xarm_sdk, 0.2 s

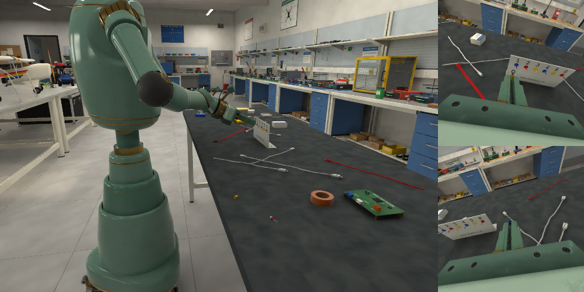R 496 -230 139, 91 -1 -41, -1 -100 0, 5. L 501 56 109, 92 0 -40, 0 -100 0, 6. Base. Camera 182 -1225 354, 17 94 -29, 98 -18 0
right.set_servo_cartesian([495.8, -230.2, 139.3, -179.6, -66.0, -0.8])
right.set_gripper_position(35)
left.set_servo_cartesian([501.5, 55.6, 109.0, 179.5, -66.3, 0.5])
left.set_gripper_position(45)
base.move(0.0, 0.0, 0.0)

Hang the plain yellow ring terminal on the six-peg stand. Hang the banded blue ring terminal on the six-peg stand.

right.set_servo_cartesian([495.8, -230.0, 139.3, -179.6, -65.9, -0.7])
right.set_gripper_position(0)
left.set_servo_cartesian([504.8, 11.3, 89.5, 179.2, -66.2, 0.4])
left.set_gripper_position(1)
